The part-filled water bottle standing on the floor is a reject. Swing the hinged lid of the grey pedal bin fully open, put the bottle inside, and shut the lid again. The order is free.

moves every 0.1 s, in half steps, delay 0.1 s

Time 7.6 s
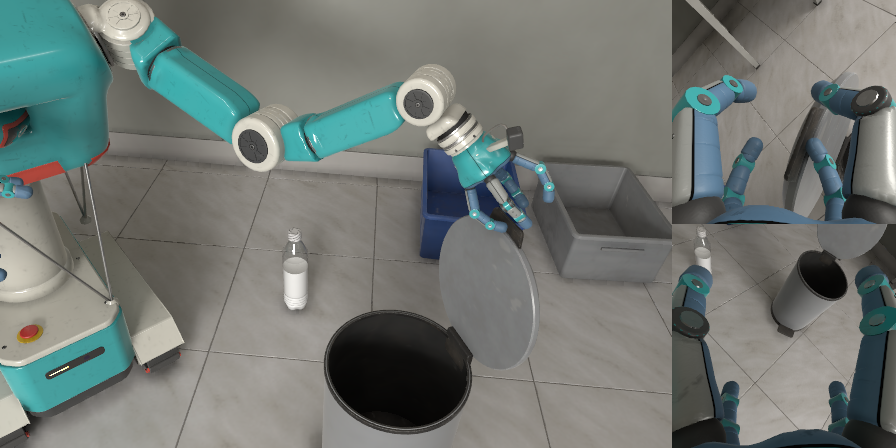C538 R399609388578553533521527406126t500427623i572500623m500572623r428500623e317635345 L572611406568565466474478406059t500537623i537500623m500464623r463500623e476609451

hold
L496498501
L482490495500498500500r502500500
L461482487499496502500
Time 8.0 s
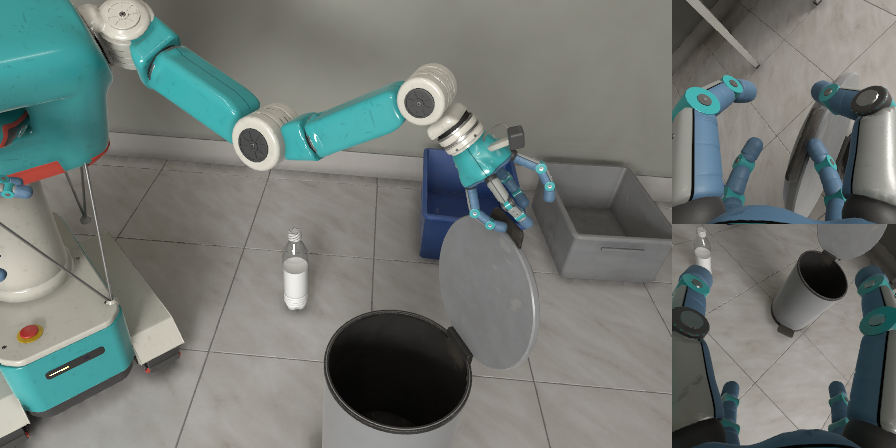C538 R399609388578553533521527406126t500427623i572500623m500572623r428500623e317635345 L572611407568565467475478406059t500537623i537500623m500464623r462500623e476609451

L432486481498490507500r501500500
L412498485495486510500
L410518513493482511500
L420536547493480512500
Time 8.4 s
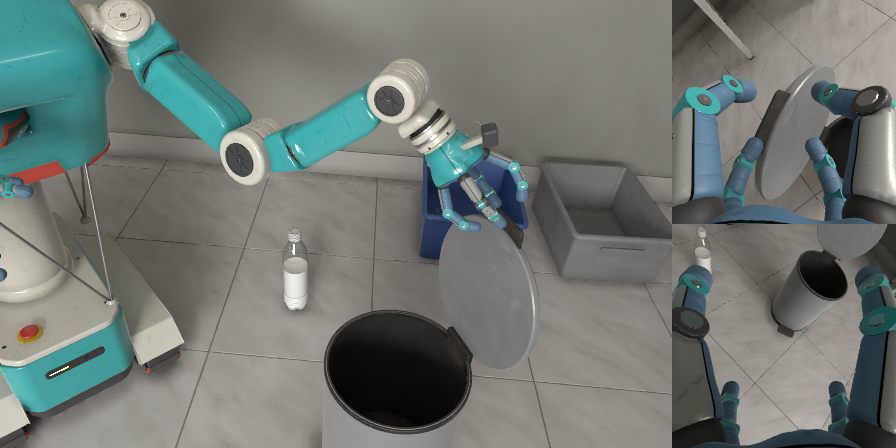C538 R399609388578553533521527406126t500427623i572500623m500572623r428500623e317635345 L559609403568567470482476405059t500537623i537500623m500464623r464500623e470615447

L431548569493482512500e460574527
L440550577493482512500e462570534
L445552581495482512500
L445552581495482510500
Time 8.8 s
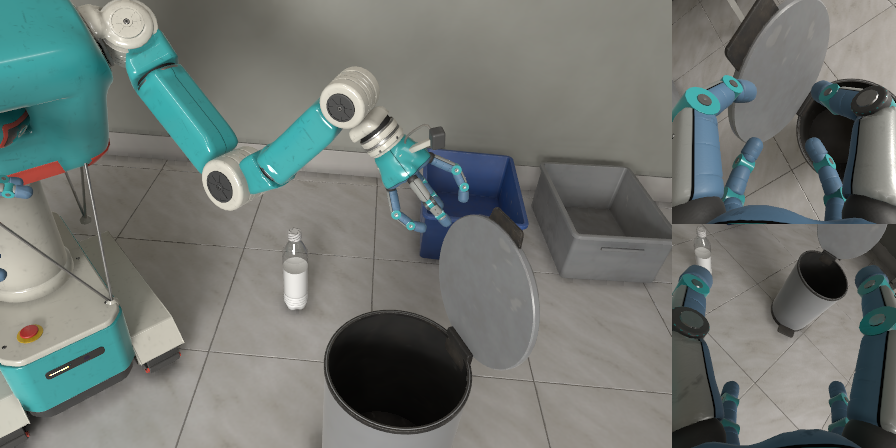C538 R399609388578553533521527406126t500427623i572500623m500572623r428500623e317635345 L543619416565571475497470405059t500537623i537500623m500464623r464500623e461631451

L443552582495482510500
L445552581495482510500
L445552581495482510500e449550538
L445552581497480509500e446546542
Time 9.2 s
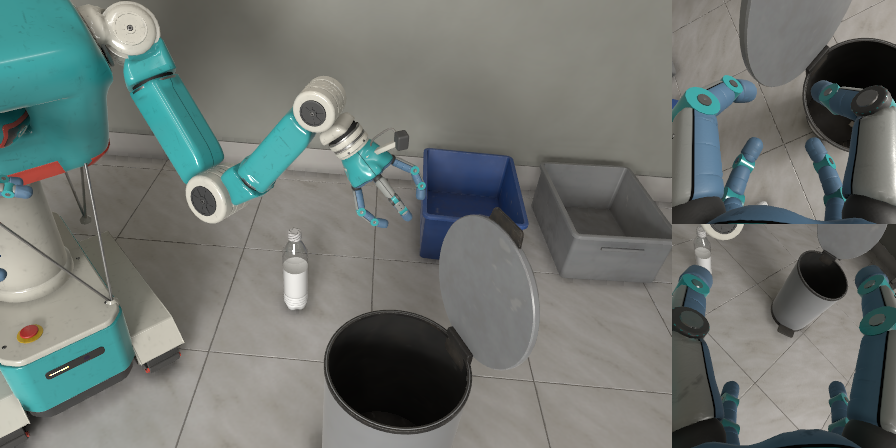C538 R399609388578553533521527406126t500427623i572500623m500572623r428500623e317635345 L531631434563575481512466407059t500537623i537500623m500464623r464500623e450644458

L445552579497480509500e441542539
L445552579497480509500e436538536
L445552579496482507500e434534537
L445550579496482507500e432530537
